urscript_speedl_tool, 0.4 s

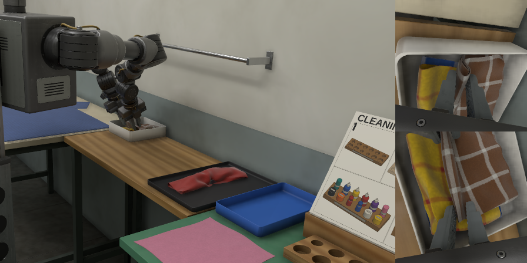R -241 539 1949, 13 86 49, 75 -41 52, 16. L -299 547 2044, 39 91 16, 75 -41 52, 15. Base. Camera 598, 1 27 96, 100 -5 0

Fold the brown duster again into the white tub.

speedl(in_tool([0.003, -0.029, -0.029, 0.16, 0.01, 0.06]), a=5) # right
rq_move(219) # right
speedl(in_tool([-0.007, -0.033, -0.029, 0.18, 0.02, -0.01]), a=5) # left
rq_move(213) # left
set_base([0.000, 0.000, 0.000])
